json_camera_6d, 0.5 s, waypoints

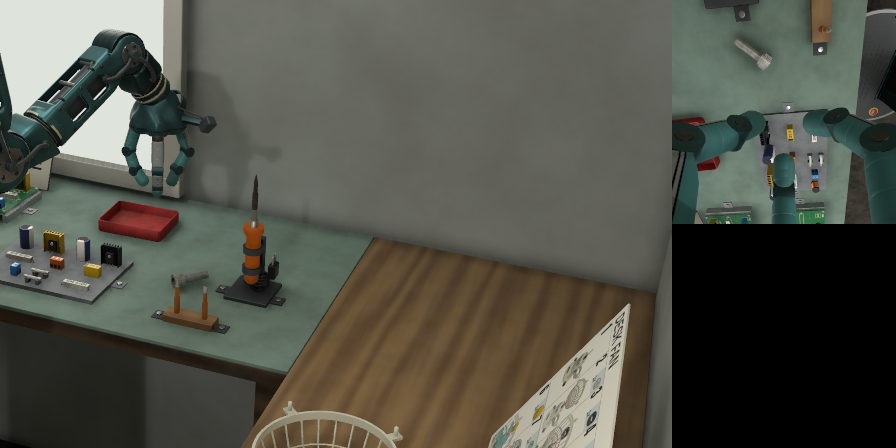R -297 -72 1862, -8 90 44, -79 21 -58, 35, tips 0 -26 153, 22 13 153, -22 13 153. Camera 976, 8 -90 -43
{"arm": {"position": [-0.297, -0.072, 1.862], "rotation": [0.612, 0.391, -0.688, -0.787, 0.214, -0.578], "gripper": 0.035, "thumb": [0.000, -0.026, 0.153], "index": [0.022, 0.013, 0.153], "middle": [-0.022, 0.013, 0.153]}}

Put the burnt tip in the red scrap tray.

{"arm": {"position": [-0.178, -0.120, 1.850], "rotation": [0.479, 0.414, -0.774, -0.874, 0.146, -0.463], "gripper": 0.034, "thumb": [0.000, -0.025, 0.152], "index": [0.022, 0.013, 0.153], "middle": [-0.022, 0.013, 0.153]}}
